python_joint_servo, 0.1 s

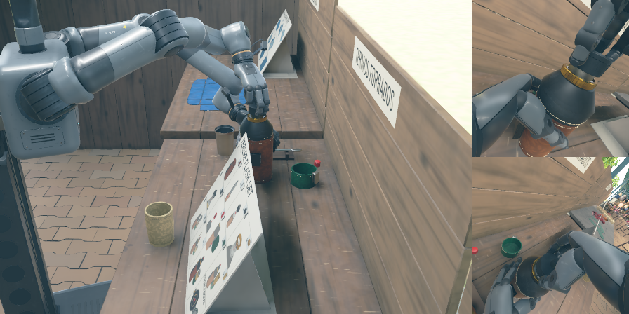R joints 114 27 -107 73 104 -98 146, 640 -62 236, 5 3 -100, 6 -100 -3, 43, tips 17 16 123, 26 76 125, 6 75 124, -14 43 56. L joints 93 36 -116 64 -144 -30 -41, 646 -54 114, -27 -83 -49, -95 31 0, 96, tips 16 12 122, 29 -108 123, 6 -99 125, -17 -97 121. Torso joints 585. Base. Camera 176 -1299 750, 27 85 -46, 95 -31 -1
right.servo_j([1.988, 0.467, -1.873, 1.274, 1.807, -1.719, 2.556])
right.gripper.move(0.043)
right.move_thumb(0.017, 0.016, 0.123)
right.move_index(0.026, 0.076, 0.125)
right.move_middle(0.006, 0.075, 0.124)
right.move_ring(-0.014, 0.043, 0.056)
left.servo_j([1.630, 0.636, -2.021, 1.119, -2.506, -0.517, -0.715])
left.gripper.move(0.096)
left.move_thumb(0.016, 0.012, 0.122)
left.move_index(0.029, -0.108, 0.123)
left.move_middle(0.006, -0.099, 0.125)
left.move_ring(-0.017, -0.097, 0.121)
torso.move(0.585)
base.move(0.000, 0.000, 0.000)

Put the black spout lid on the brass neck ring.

right.servo_j([1.952, 0.349, -1.883, 1.039, 1.942, -1.833, 2.693])
right.gripper.move(0.028)
right.move_thumb(0.017, 0.025, 0.122)
right.move_index(0.026, 0.072, 0.124)
right.move_middle(0.006, 0.071, 0.123)
right.move_ring(-0.013, 0.043, 0.056)
left.servo_j([1.626, 0.637, -2.015, 1.119, -2.504, -0.513, -0.727])
left.gripper.move(0.084)
left.move_thumb(0.016, -0.014, 0.125)
left.move_index(0.028, -0.086, 0.128)
left.move_middle(0.006, -0.086, 0.125)
